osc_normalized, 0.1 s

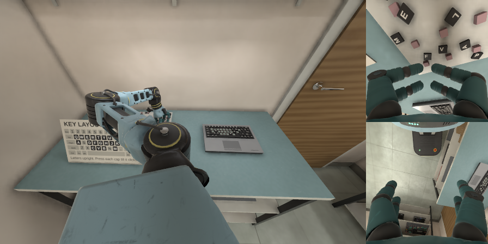R 285 -6 1236, 0 0 -100, 0 100 0, 112, tips 19 -66 131, 19 66 131, -19 66 131, -19 -66 131. L 80 664 830, 22 -16 -96, 60 80 0, 12, tips 19 14 109, 19 -14 109, -19 -14 109, -19 14 109. Base. Head 77 42. Camera 69 84 1377, 16 72 -68, 98 -22 0

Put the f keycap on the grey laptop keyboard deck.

[0.000, 0.000, 0.000, 0.000, 0.000, 0.000, -1.00, 0.000, 0.000, 0.000, 0.000, 0.000, 0.000, 0.000, 0.000, 0.000, 0.000, 0.000, 0.000, 0.008, 0.004, -0.050, 0.000, 0.000, 0.000, 0.79, 0.000, 0.000, 0.000, 0.000, 0.000, 0.000, 0.000, 0.000, 0.000, 0.000, 0.000, 0.000, 0.000, 0.000, 0.000, 0.000, 0.000]
